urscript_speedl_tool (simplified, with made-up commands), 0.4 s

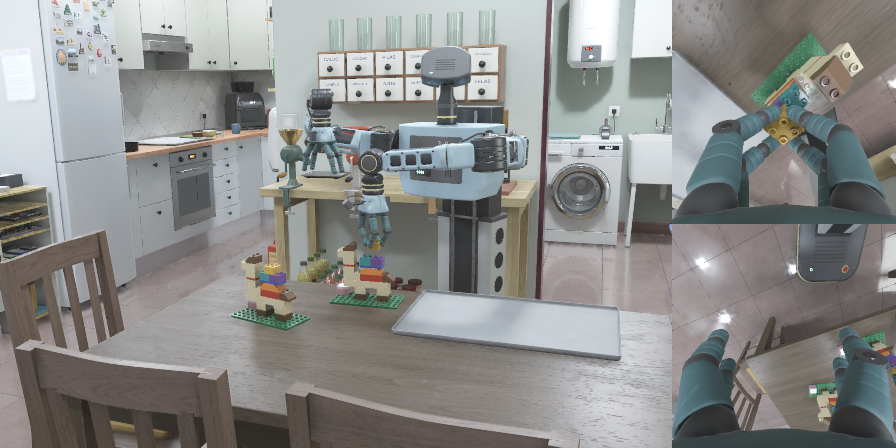R -49 276 2186, 0 100 0, 74 0 -67, 112, tips 19 -66 131, 19 66 131, -19 66 131, -19 -66 131. L 94 434 1805, 1 100 0, -44 0 90, 3, tips 19 9 129, 19 -10 130, -19 -11 130, -19 10 130. Camera 609, 0 21 98, 100 2 0

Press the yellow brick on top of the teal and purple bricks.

right: speedl(in_tool([0.000, 0.000, 0.000, 0.00, 0.00, 0.00]), a=5)
right: rq_move(0)
right: set_thumb([0.000, 0.000, 0.000])
right: set_index([0.000, 0.000, 0.000])
right: set_middle([0.000, 0.000, 0.000])
right: set_ring([0.000, 0.000, 0.000])
left: speedl(in_tool([0.004, 0.006, 0.023, 0.01, 0.00, 0.00]), a=5)
left: rq_move(255)
left: set_thumb([0.000, 0.021, 0.019])
left: set_index([0.003, -0.023, 0.028])
left: set_middle([0.003, -0.023, 0.028])
left: set_ring([0.003, 0.023, 0.026])
